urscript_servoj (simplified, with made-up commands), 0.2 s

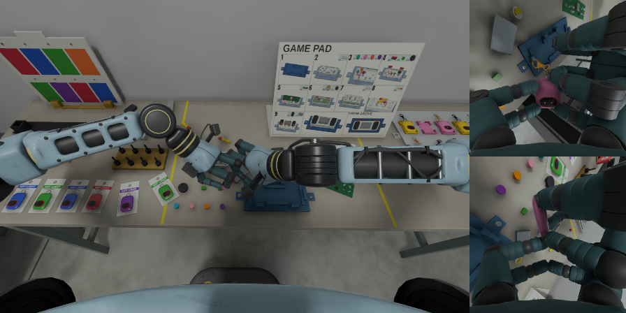R joints 76 52 -98 137 39 -45 48, 393 -3 880, 41 60 -68, 43 54 73, 0, tips 18 -6 107, 19 7 108, -19 6 105, -19 -6 106. L joints 67 48 -82 116 110 -60 120, 343 8 878, -29 -65 -70, -32 -62 71, 22, tips 18 20 107, 19 -19 107, -19 -17 106, -19 17 106. Torso joints 636. Base. Head 0 56. Camera 124 0 1323, 56 0 -83, 0 -100 0
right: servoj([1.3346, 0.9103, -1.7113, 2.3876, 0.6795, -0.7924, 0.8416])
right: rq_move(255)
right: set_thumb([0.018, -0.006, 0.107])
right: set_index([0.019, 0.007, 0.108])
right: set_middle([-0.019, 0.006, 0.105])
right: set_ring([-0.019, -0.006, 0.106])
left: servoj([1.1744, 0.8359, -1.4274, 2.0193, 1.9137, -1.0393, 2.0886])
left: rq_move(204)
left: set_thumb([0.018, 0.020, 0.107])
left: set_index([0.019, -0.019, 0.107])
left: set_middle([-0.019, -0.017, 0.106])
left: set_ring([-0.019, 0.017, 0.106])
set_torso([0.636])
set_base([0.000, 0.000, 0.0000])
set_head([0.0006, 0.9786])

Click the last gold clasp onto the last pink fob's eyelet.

right: servoj([1.3339, 0.9066, -1.7151, 2.3915, 0.6567, -0.8148, 0.8418])
right: set_thumb([0.019, -0.004, 0.106])
right: set_index([0.019, 0.001, 0.103])
right: set_middle([-0.019, 0.005, 0.104])
right: set_ring([-0.019, -0.004, 0.104])
left: servoj([1.1889, 0.8008, -1.4301, 1.9742, 1.9270, -1.0677, 2.1090])
left: rq_move(238)
left: set_thumb([0.018, 0.009, 0.099])
left: set_index([0.019, -0.002, 0.094])
left: set_middle([-0.019, -0.002, 0.095])
left: set_ring([-0.019, 0.003, 0.095])
set_head([-0.0010, 0.9774])
